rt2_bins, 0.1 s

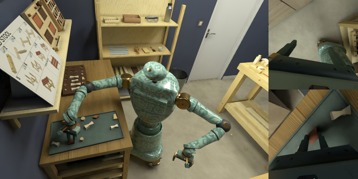R 659 -361 893, 21 3 -98, 16 -99 0, 32. L 348 383 701, 0 0 -100, 0 -100 0, 110. Base. Camera 1039 207 1869, -71 -28 -64, -43 90 8

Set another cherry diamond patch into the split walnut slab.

0 128 128 135 128 128 128 255 128 128 128 128 128 128 0 128 128 128
